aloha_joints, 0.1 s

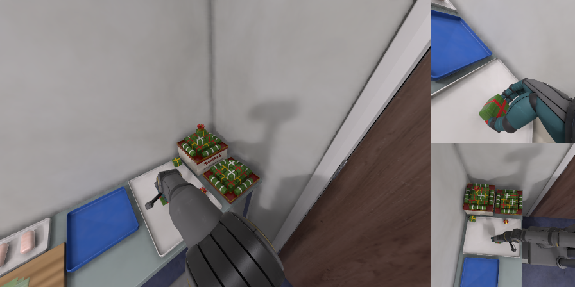R joints 42 -18 44 136 27 21 -17, 418 43 83, 0 -1 -100, 100 1 0, 37, tips 13 15 104, 17 64 105, 3 64 105. Torso joints 432. Base. Camera 7 103 620, 62 -51 -59, -64 -77 0
[0.728, -0.312, 0.769, 2.378, 0.463, 0.373, -0.304, 0.45, 0.013, 0.015, 0.104, 0.017, 0.064, 0.105, 0.003, 0.064, 0.105, 0.432, 0.000, 0.000, 0.000]

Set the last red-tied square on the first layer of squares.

[0.573, -0.469, 0.400, 2.493, 0.582, 0.506, -0.594, 0.27, 0.014, 0.030, 0.101, 0.018, 0.054, 0.103, 0.003, 0.058, 0.104, 0.432, 0.000, 0.000, 0.000]
